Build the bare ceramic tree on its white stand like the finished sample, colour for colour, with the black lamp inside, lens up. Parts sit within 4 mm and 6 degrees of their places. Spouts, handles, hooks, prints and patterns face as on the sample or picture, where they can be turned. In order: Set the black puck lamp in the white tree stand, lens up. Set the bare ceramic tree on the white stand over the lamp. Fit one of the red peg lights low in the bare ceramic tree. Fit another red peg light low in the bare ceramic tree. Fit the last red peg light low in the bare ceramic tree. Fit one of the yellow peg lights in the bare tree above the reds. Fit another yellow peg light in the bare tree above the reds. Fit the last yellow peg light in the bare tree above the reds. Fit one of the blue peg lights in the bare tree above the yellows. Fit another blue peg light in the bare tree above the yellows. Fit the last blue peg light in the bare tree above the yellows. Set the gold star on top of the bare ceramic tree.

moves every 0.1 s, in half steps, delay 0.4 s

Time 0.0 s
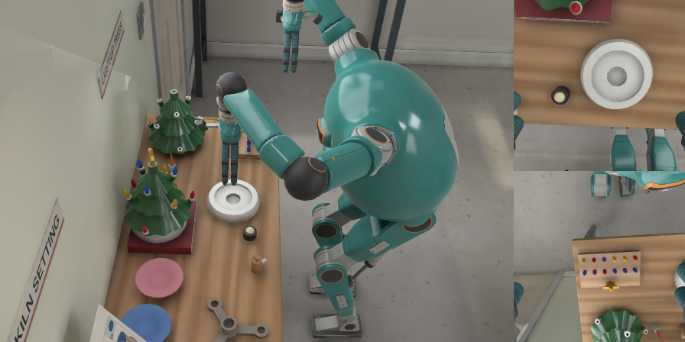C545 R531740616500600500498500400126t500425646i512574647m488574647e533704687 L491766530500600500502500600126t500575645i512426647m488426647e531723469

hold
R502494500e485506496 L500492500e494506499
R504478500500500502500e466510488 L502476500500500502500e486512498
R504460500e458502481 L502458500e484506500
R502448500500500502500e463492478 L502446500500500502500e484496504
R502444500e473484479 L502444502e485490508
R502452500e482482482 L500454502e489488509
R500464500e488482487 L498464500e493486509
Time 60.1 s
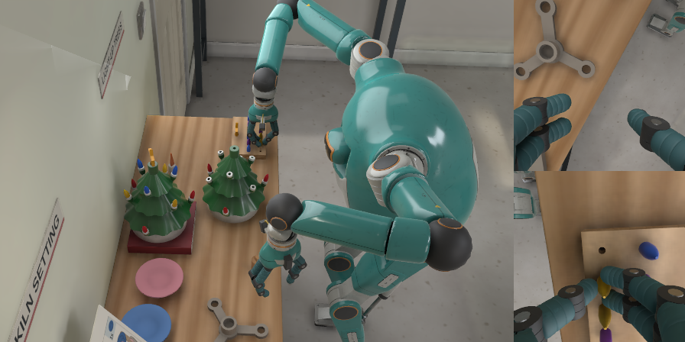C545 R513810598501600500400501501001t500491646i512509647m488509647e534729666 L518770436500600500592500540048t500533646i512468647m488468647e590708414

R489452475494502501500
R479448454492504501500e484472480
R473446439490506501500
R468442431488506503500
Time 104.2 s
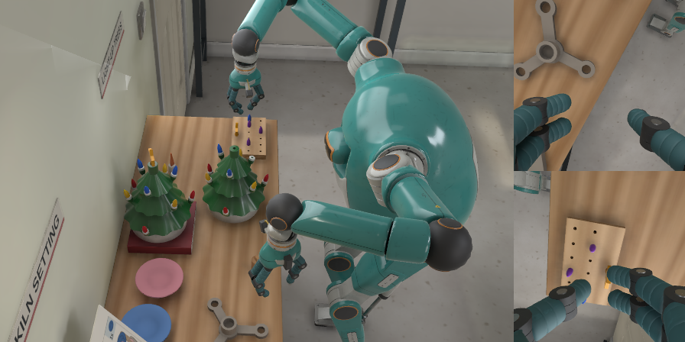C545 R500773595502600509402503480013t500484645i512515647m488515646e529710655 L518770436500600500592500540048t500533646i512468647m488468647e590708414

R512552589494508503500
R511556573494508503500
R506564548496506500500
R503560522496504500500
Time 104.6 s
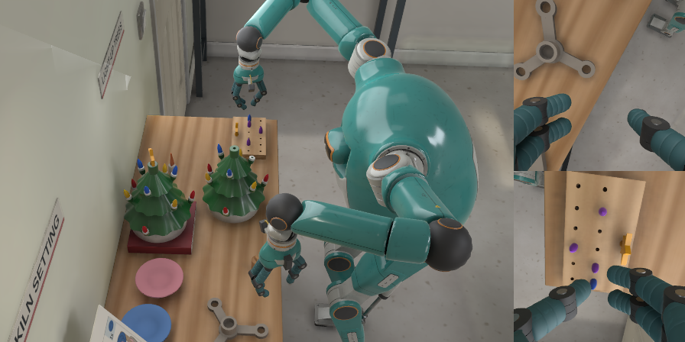C545 R502785615501600505401502485013t500484645i512515647m488515646e543716670 L518769436500600500592500540048t500533646i512468647m488468647e590708414

R501546508
R500526502
R500510498500502500500
hold
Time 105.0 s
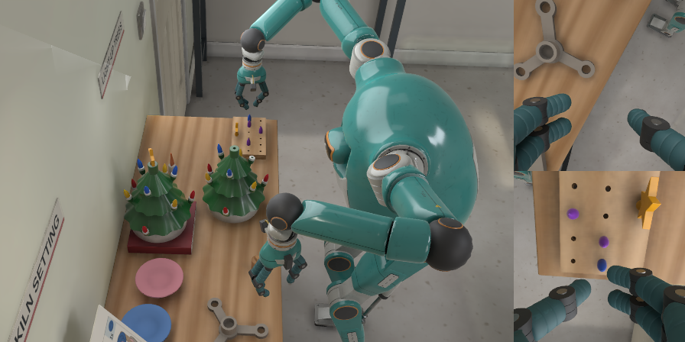C545 R504798628501600501401501490013t500484645i512515647m488515646e555720678 L518769436500600500592500540048t500533646i512468647m488468647e590708414

hold
hold
R500508500
R500518500
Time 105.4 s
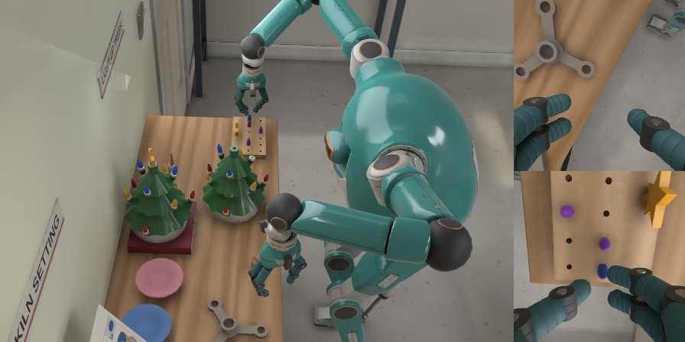C545 R504802629500600500400500491013t500484645i512515647m488515646e555722678 L518770436500600500592500540048t500533646i512468647m488468647e590708414

R500528500
R500532500
R500528500
R500520500
hold
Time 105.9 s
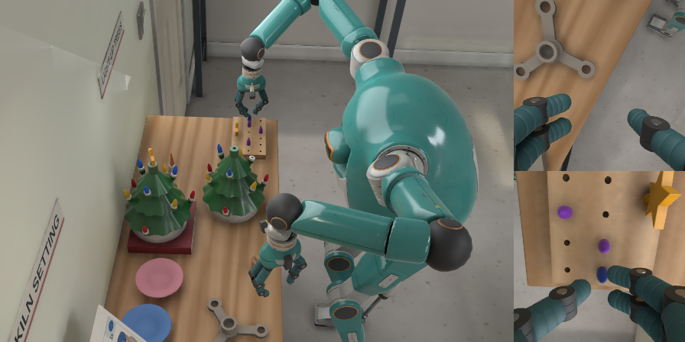C545 R504805629500600500400500491013t500484645i512515647m488515646e554723678 L518770436500600500592500540048t500533646i512468647m488468647e590708414

R500502500498498502500
hold
R500500500500500500500t500504500i500494499m500496500
hold
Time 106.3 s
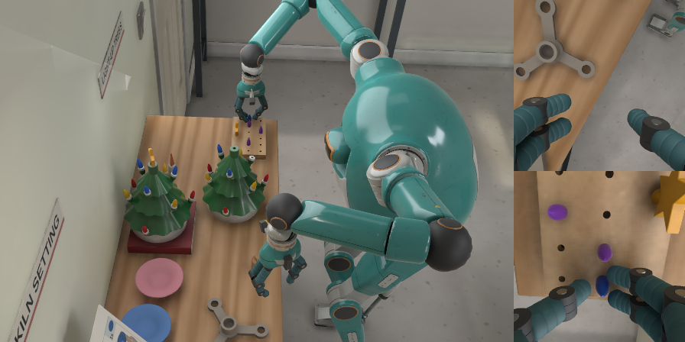C545 R504810629500600500400500491013t500484645i512515647m488515646e553725678 L518770436500600500592500540048t500533646i512468647m488468647e590708414

R500500500m500496500
Rt500504500i500495500m500496500
Rt500504500i500496500m500496500
Rt500504500i500496500m500496500
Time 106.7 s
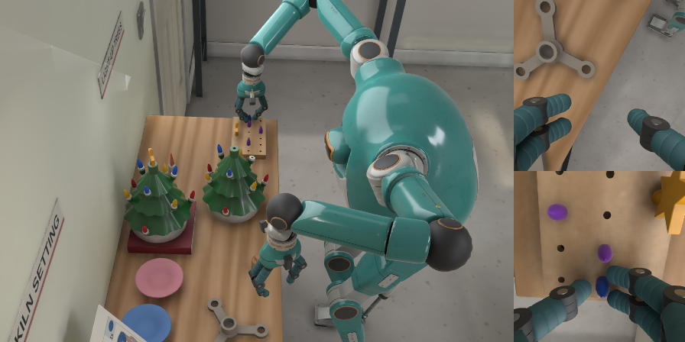C545 R504810628500600500400500491010t500486645i512513647m488513646e553725678 L518770436500600500592500540048t500533646i512468647m488468647e590708414

Rt500501499i500499499m500499499
Rt500501499m500499499
R500494500
R500484500t500502499i500499500m500498499
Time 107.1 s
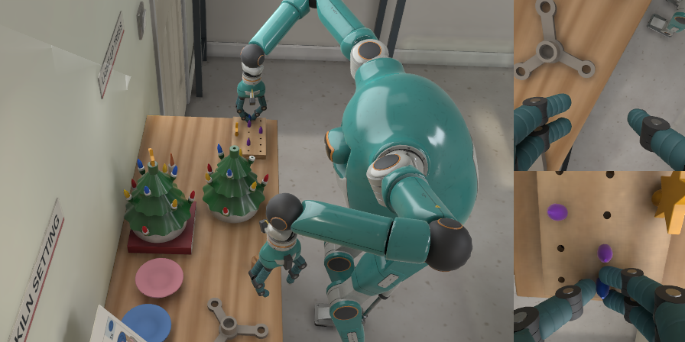C545 R504810629500600500400500491002t500489646i512508647m488510647e553725678 L518770436500600500592500540048t500533646i512468647m488468647e590708414

R500470500
R500456498500500502500
R500452484498500504500
R503454459498500504500e493482491
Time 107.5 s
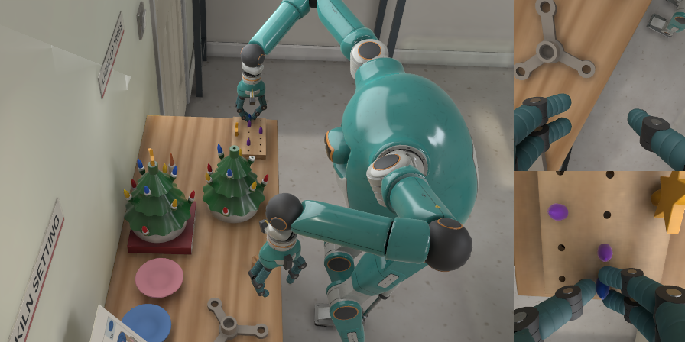C545 R504809629500600500400500491003t500489645i512508646m488510646e553725678 L518770436500600500592500540048t500533646i512468647m488468647e590708414

R507456435498500504500e474480481
R506452415497500506500
R507452405497500506500
R507452403497500506500
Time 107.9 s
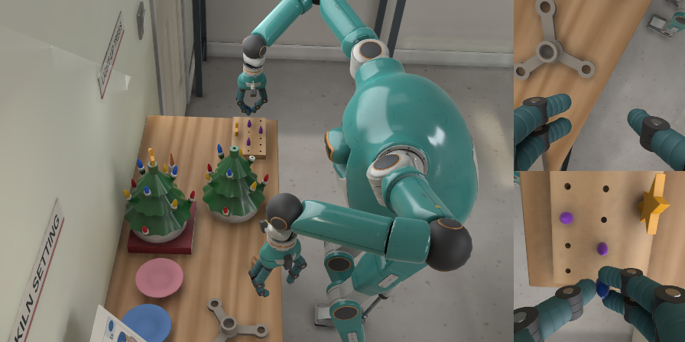C545 R504800626498600499400498491002t500489645i512507647m488510646e555722678 L518769436500600500592500540048t500533646i512468647m488468647e590708414

R507450403497500508500
R507450405497500508500
R507452405497500506500e443470440
R507452403497500506500
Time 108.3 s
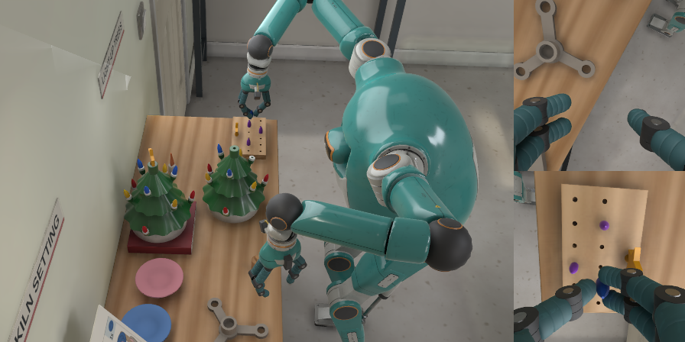C545 R505790608493600498401493491002t500489645i512507647m488510646e548718673 L518770436500600500592500540048t500533646i512468647m488468647e590708414

R507450403497500506500
R507450403497500508500
R507452405497500508500
R507452405497500508500e468460415
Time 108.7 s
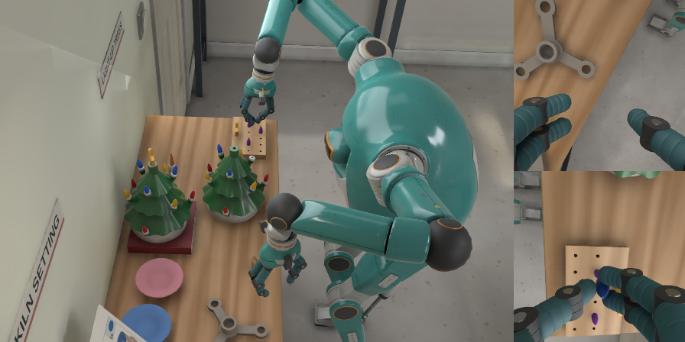C545 R507780587487599496401487491002t500489645i512507647m488510646e535714662 L518770436500600499592500540048t500533646i512468647m488468647e590708414

R507450405497500506500
R508452409497500506500
R507464421497500506500
R503474439497500506500
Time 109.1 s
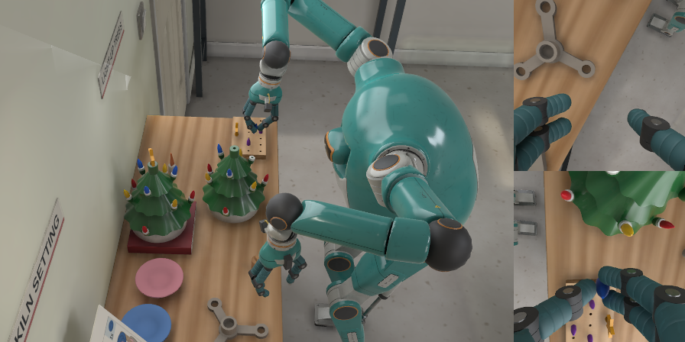C545 R508769566482598494402481491002t500489645i512507647m488510646e525707646 L518770436500600499592500540048t500533646i512468647m488468647e590708414

R500492464498500504500
R496512482
R495518495498500502500
hold
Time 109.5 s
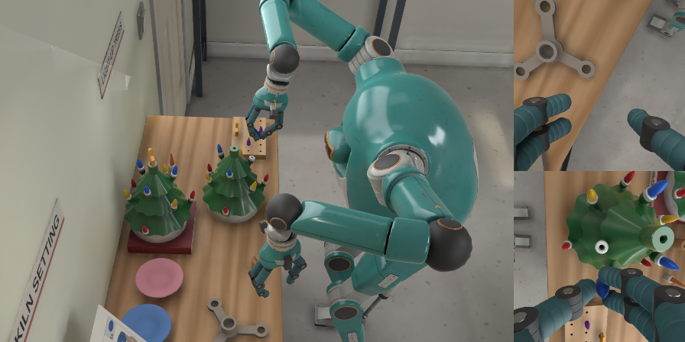C545 R509760548477597492403477492002t500489645i512507647m488510646e520699628 L518770435500600500592500540048t500533646i512468647m488468647e589708414

hold
hold
R498512498500498498500
R498524498
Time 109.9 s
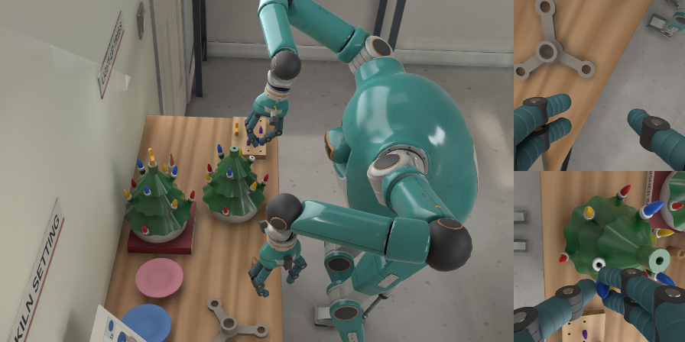C545 R509761544475597491404475492002t500489645i512507647m488510646e518699623 L518770436500600500592500540048t500533646i512468647m488468647e590708414

R496534496498500498500e492514499
R496534496e494512497
R496530498
R496520498
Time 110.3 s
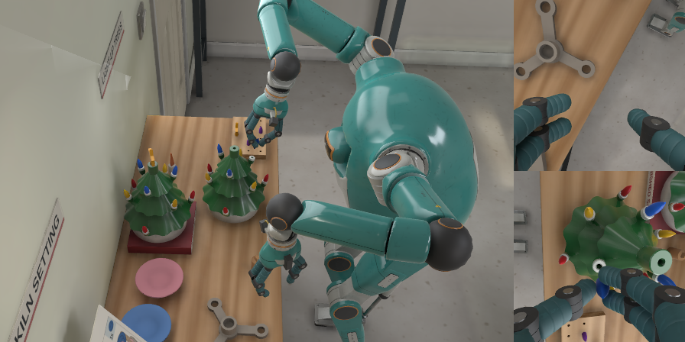C545 R509763544476597491403475491002t500489645i512507647m488510646e518700623 L518769436500600500592500540048t500533646i512468647m488468647e590708414

R496516498
R496514498
R498508498
hold
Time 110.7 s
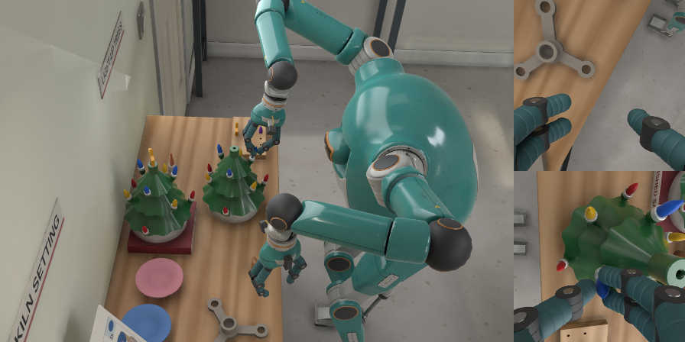C545 R508769543476597490403476492002t500489645i512507647m488510646e516703623 L518770436500600500592500540048t500533646i512468647m488468647e590708414

R500500500
hold
Rm500499500
Rt500501500
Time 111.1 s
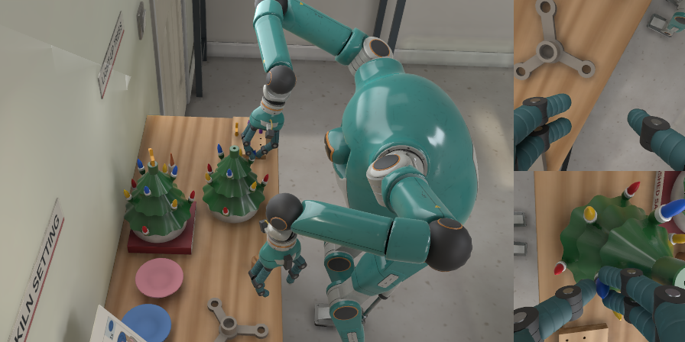C545 R507772543476597490403476492002t500489645i512507647m488510646e516705622 L518770436500600500592500540048t500533646i512468647m488468647e590708414

Rt500499500i500501500m500501500
Rt500498500i500502500m500502500
Rt500496500i500504500m500504500
Rt500495500i500505500m500505500
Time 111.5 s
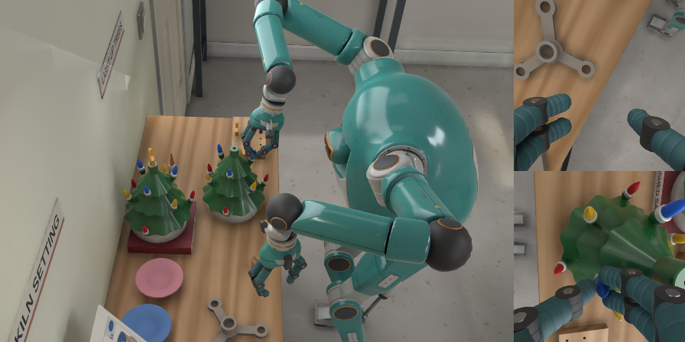C545 R507772543476597490403476492002t500489645i512507647m488510646e516705622 L518770436500600500592500540048t500533646i512468647m488468647e590708414

Rt500495500i500508500m500505500
Rm500504500
hold
hold
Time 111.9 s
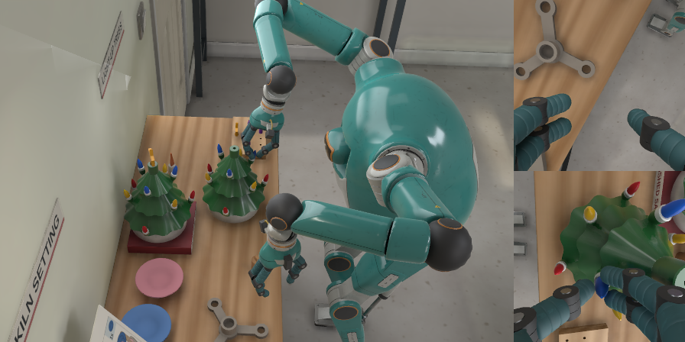C545 R507772543476597490403476492007t500486645i512510647m488512646e516705622 L518770436500600500592500540048t500533646i512468647m488468647e590708414

hold
R500494502
R502486502
R508470503
R511458505502500498500
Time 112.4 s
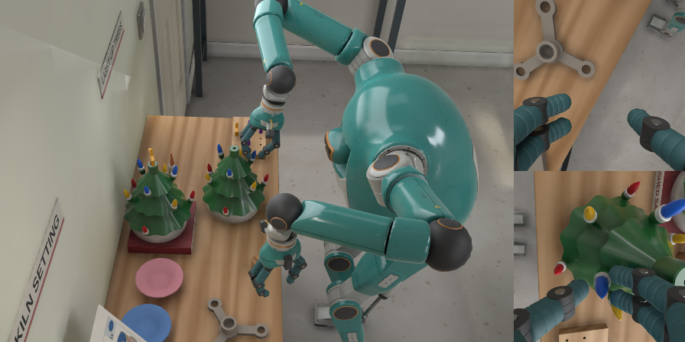C545 R507772543476597490403476492017t500482645i512517647m488517647e516705622 L518770436500600500592500540048t500533646i512468647m488468647e590708414

R507460511502500496500
R502474520502502496500t500499500i500501500m500501500
R493500541502504496500
R485522562501502494500
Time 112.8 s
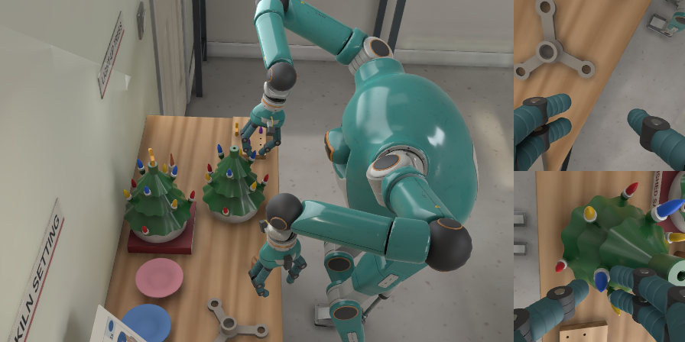C545 R508768543476597490403476492017t500482645i512517647m488517647e517703623 L518770436500600500592500540048t500533646i512468647m488468647e590708414

R479536579503502492500t500499500e514526571
R476542589503504490500e521528578
R477544593503504490500e525532576
R477546593503504492500e529534575
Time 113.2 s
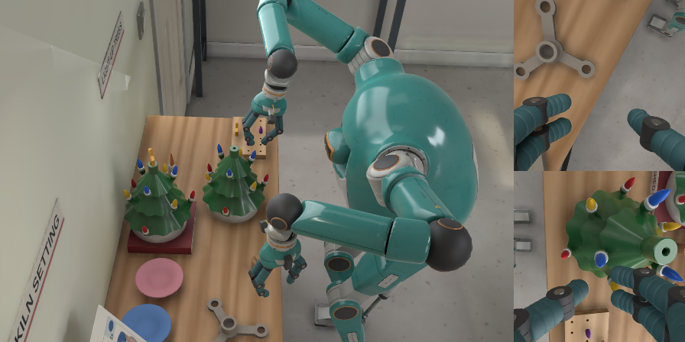C545 R509763546478597491403478493018t500482645i512517647m488517647e519702627 L518770436500600500592500540048t500533646i512468647m488468647e590708414

R475546594505504491500e532528569
R475542594505504491500
R475544594505504491500
R474544592503504492500
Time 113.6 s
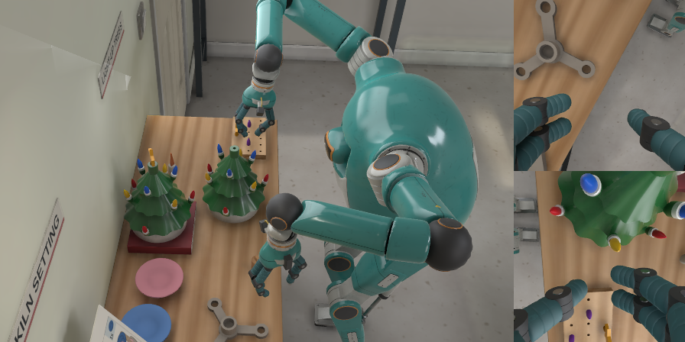C545 R504772566485599493401485495019t500481645i512518647m488518647e523708644 L518770436500600500592500540048t500533646i512468647m488468647e590708414

R474544592503504492500
R476542589503504492500
R479540577503504494500
R485536558503502494500
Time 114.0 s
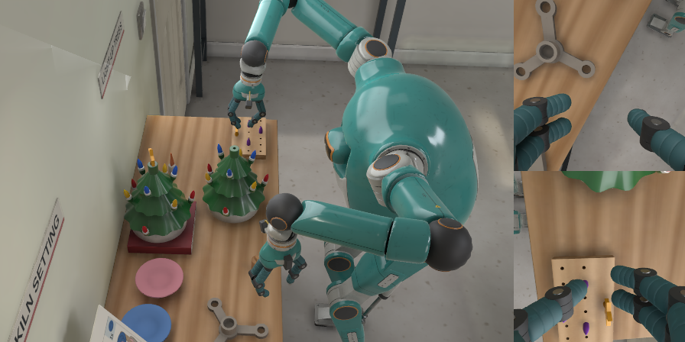C545 R498781587492600496400492498020t500481645i512518647m488518647e530714658 L518770436500600500592500540048t500533646i512468647m488468647e590708414

R492530531504502496500
R497526510
R498516500
R500506500
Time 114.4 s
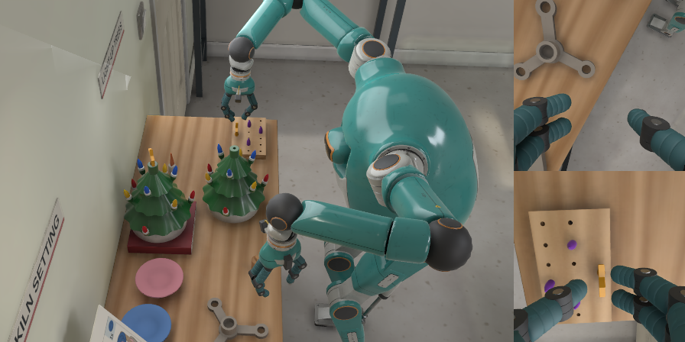C545 R494791606498600498400498500020t500481645i512518647m488518647e537720666 L518769436500600500592500540048t500533646i512468647m488468647e590708414

hold
hold
R502510500
R504524502e498502498
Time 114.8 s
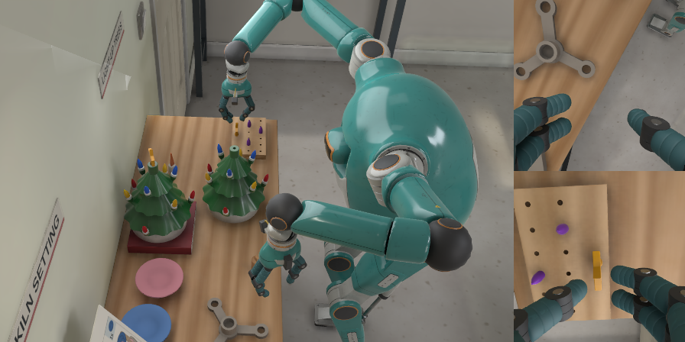C545 R492796610500600500400500501020t500481645i512518647m488518647e537722667 L518770436500600500592500540048t500533646i512468647m488468647e590708414

R504534502
R502536500
R502536500500502498500
R500528500
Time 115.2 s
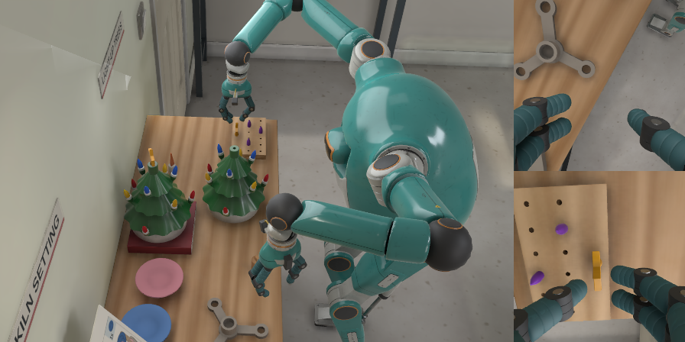C545 R493797610500600500400500501020t500481645i512518647m488518647e537722667 L518770436500600500592500540048t500533646i512468647m488468647e590708414

R500514500500500500500
hold
hold
R500500500t500504500i500496500m500496500
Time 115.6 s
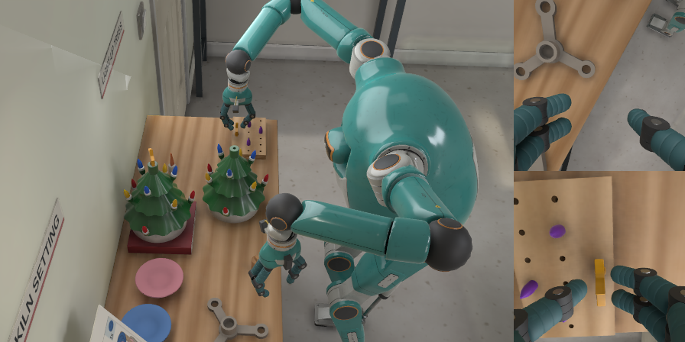C545 R493804610500600500400500501020t500481645i512518647m488518647e536725667 L518770436500600500592500540048t500533646i512468647m488468647e590708414

Rt500505500i500495500m500495500
Ri500495500m500495500
Rt500505500i500495500m500495500
Rt500505500i500495500m500495500
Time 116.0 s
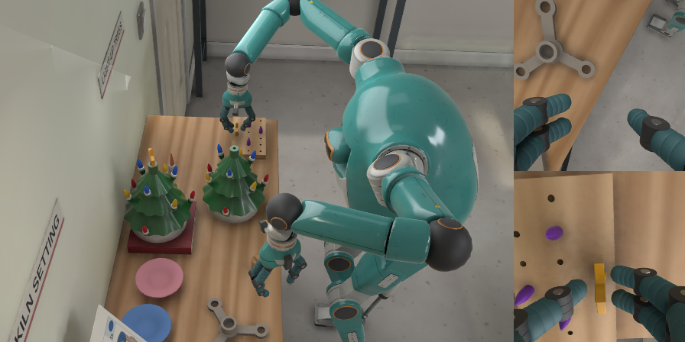C545 R493806610500600500400500502020t500481645i512518647m488518647e536726667 L518770436500600500592500540048t500533646i512468647m488468647e590708414

Ri500495500m500495500
Ri500494500m500495500
Rt500502499i500498499m500498499
Rt500506497i500496498m500496498
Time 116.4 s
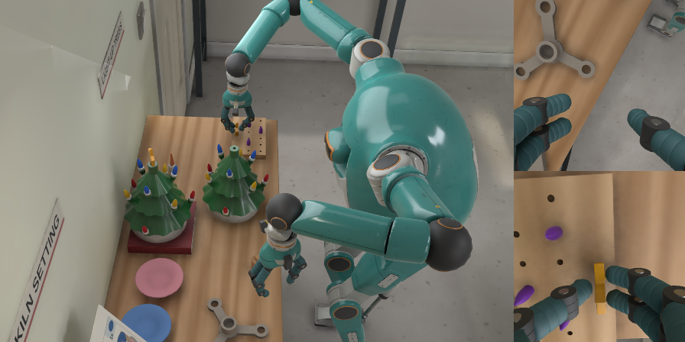C545 R493806610500600500400500502010t500486645i512513647m488513647e536726667 L518770436500600500592500540048t500533646i512468647m488468647e590708414

Rt500507496i500496497
R500498500t500508497i500495498m500495498
R500490500i500494498
R500478500m500494498
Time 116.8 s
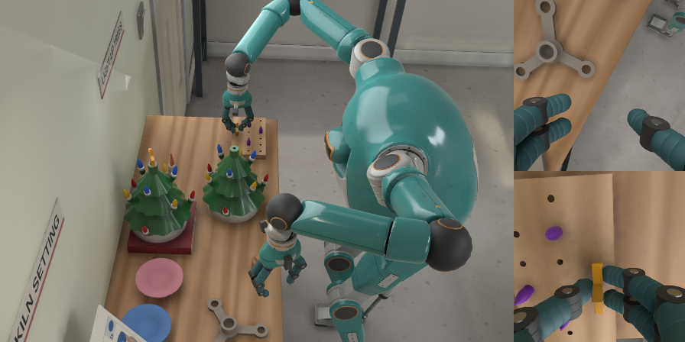C545 R493806610500600500400500502005t500488646i512510648m488510647e536726667 L518770436500600500592500540048t500533646i512468647m488468647e590708414

R500462498500498500500
R499452494500496500500
R497450476500494500500
R497448454502494500500
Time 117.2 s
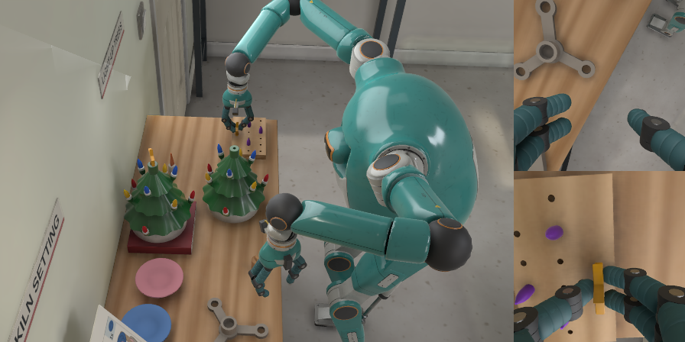C545 R493805610500600500400500502004t500489645i512510647m488510647e536725667 L518770436500600500592500540048t500533646i512468647m488468647e590708414

R496442432502492500500e463474456
R495438418500490500500e460468448
R494438414500490500500
R494438414500490500500
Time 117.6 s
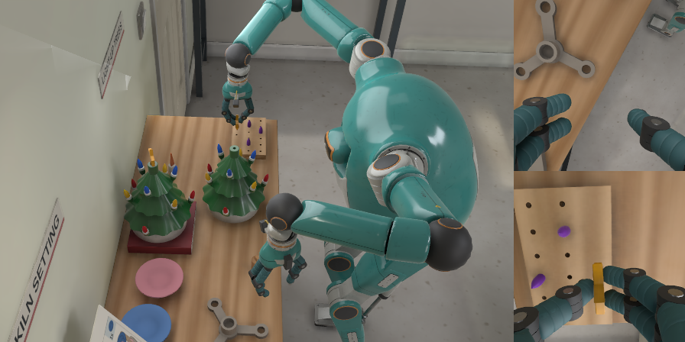C545 R493798609500600500400500500004t500489645i512510647m488510647e537722666 L518769436500600500592500540048t500533646i512468647m488468647e590708414

R494438414500490500500
R494438414500490500500
R494438414500490500500
R494438414500490500500e475468426
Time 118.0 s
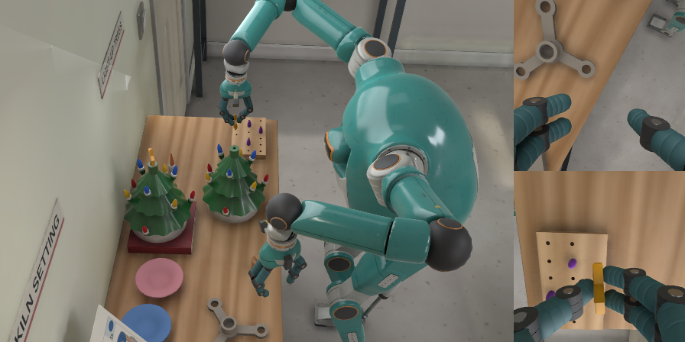C545 R492783592500600500400500492004t500489645i512510647m488510647e528716656 L518770436500600500592500540048t500533646i512468647m488468647e590708414

R494438414498488500500e481464424
R494438416500488500500
R496438416500490500500
R496436416500490500500
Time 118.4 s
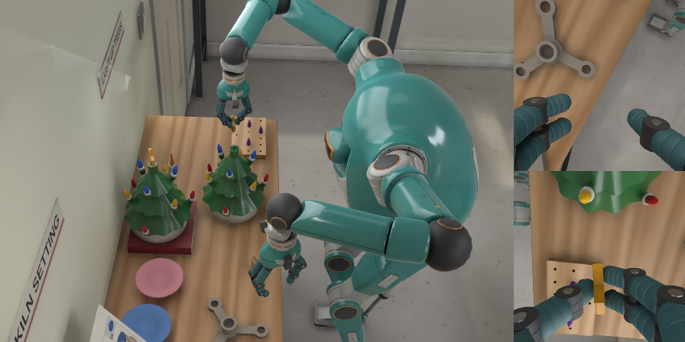C545 R491770573500600501401500485004t500489645i512510647m488510647e520711641 L518770436500600499592500540048t500533646i512468647m488468647e590708414

R495442420500490500500
R495448426498492500500
R496462444498494502500
R498480462500494502500
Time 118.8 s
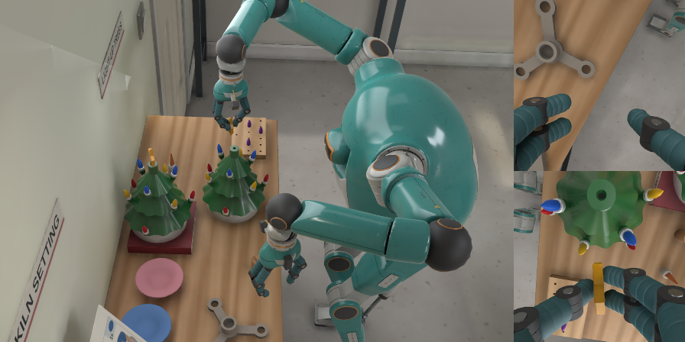C545 R490756555501600500403501477004t500489645i512510647m488510647e516704624 L518769436500600500592500540048t500533646i512468647m488468647e590708414

R498502482
R499518494500498500500
hold
R500506500
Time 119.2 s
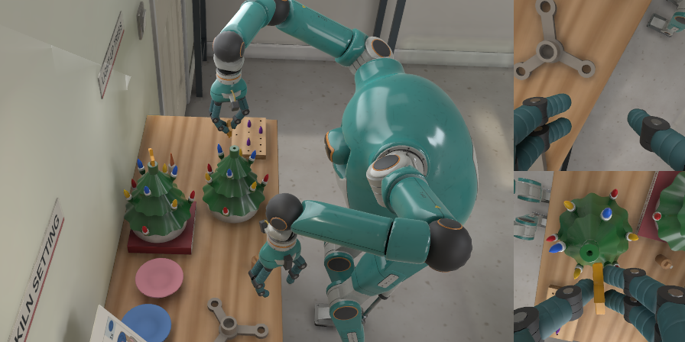C545 R489745540501600500404501471004t500489645i512510647m488510647e516700608 L518770435500600500592500540048t500533646i512468647m488468647e590708414

hold
hold
R507506505e503496512
R515512508498502500500e502496520
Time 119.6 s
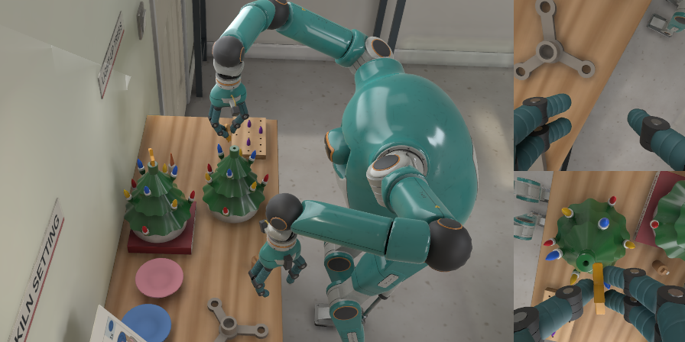C545 R489747537501600500405501469004t500489645i512510647m488510647e515701605 L518770436500600500592500540048t500533646i512468647m488468647e590708414

R519518510e501500522
R519526508498502500500
R513524505
R504522502
R500520500
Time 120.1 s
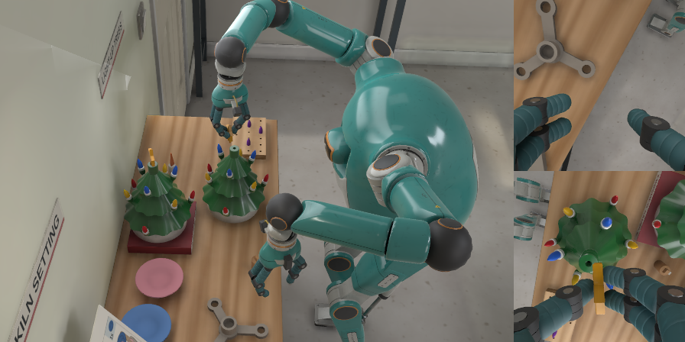C545 R490748538500600500405500469004t500489645i512510647m488510647e516701607 L518769436500600500592500540048t500533646i512468647m488468647e590708414

R500518500
R500516500
R500514500
hold
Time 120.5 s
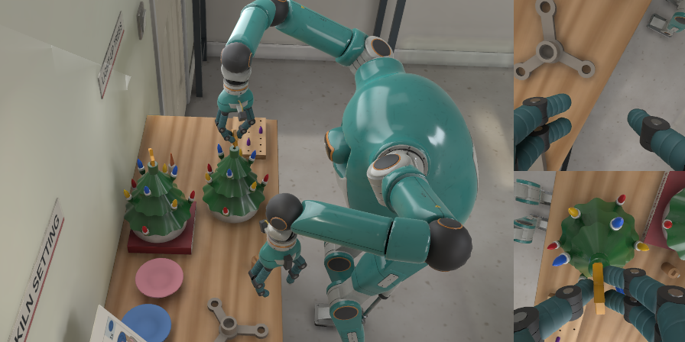C545 R493753539500600499405500470004t500489645i512510647m488510647e515702610 L518770436500600500592500540048t500533646i512468647m488468647e590708414

hold
hold
R500504500t500503499i500497499m500497499
Rt500500501i500499500m500499500
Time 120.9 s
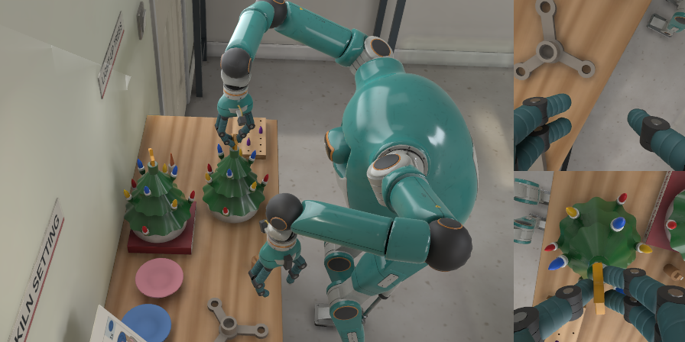C545 R493756539500600499405499470004t500489645i512510647m488510647e514704611 L518770436500600500592500540048t500533646i512468647m488468647e590708414

Rt500498500i500502500m500502500
Rt500497500i500503500m500503500
Rt500496499i500504500m500504500
Rt500493500i500507500m500507500
Rt500495500
R500500500
